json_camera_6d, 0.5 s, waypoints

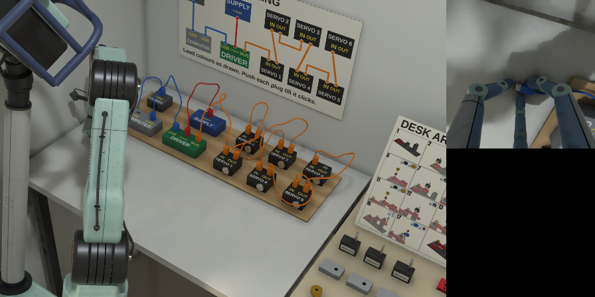R -350 -30 1783, -14 81 56, 74 -29 61, 29, tips 0 -22 146, 20 11 147, -20 11 147. Base. Camera 1152, 5 -77 -64
{"arm": {"position": [-0.350, -0.030, 1.783], "rotation": [-0.661, -0.500, 0.559, 0.737, -0.293, 0.609], "gripper": 0.029, "thumb": [0.000, -0.022, 0.146], "index": [0.020, 0.011, 0.147], "middle": [-0.020, 0.011, 0.147]}, "base": [0.000, 0.000, 0.000]}

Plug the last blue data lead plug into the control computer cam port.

{"arm": {"position": [-0.345, -0.045, 1.776], "rotation": [-0.683, -0.490, 0.542, 0.700, -0.226, 0.678], "gripper": 0.029, "thumb": [0.000, -0.022, 0.146], "index": [0.020, 0.011, 0.147], "middle": [-0.020, 0.010, 0.147]}, "base": [0.000, 0.000, 0.000]}
